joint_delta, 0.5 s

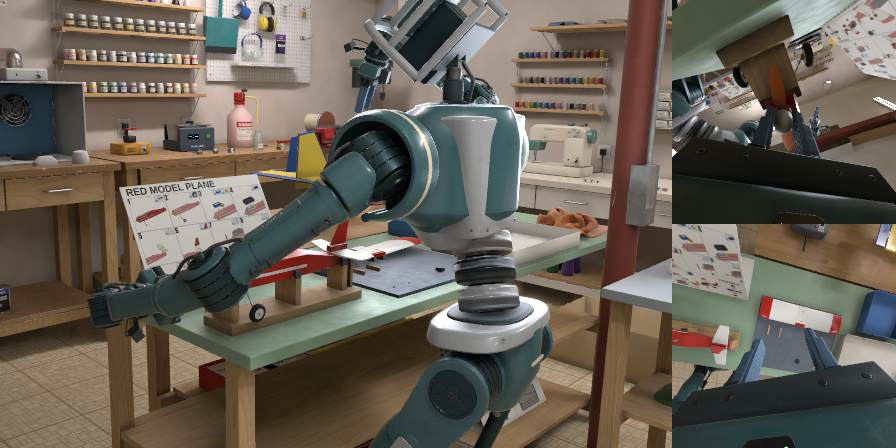R joints 121 61 -82 84 -91 110 5, 484 -413 460, 34 -8 -94, 25 -95 17, 56. L joints 42 40 -51 52 -32 94 -145, 473 206 105, -16 -99 0, 80 -13 59, 25. Torso joints 392. Base. Camera -538 1203 517, 55 -81 -19, -82 -57 2

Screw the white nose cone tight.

L502501494500505500536515 B500500500
